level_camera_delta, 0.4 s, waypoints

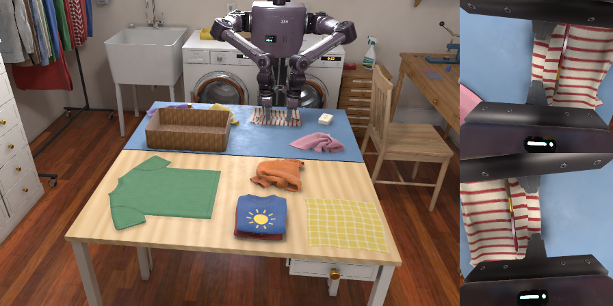R 195 831 1731, 12 99 -1, -10 0 -100, 0. L 294 833 1721, -11 99 1, 10 0 100, 0. Base. Camera 870, 0 51 86, 100 0 0

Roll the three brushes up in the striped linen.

R500500506500500500501 L501504506500500500501
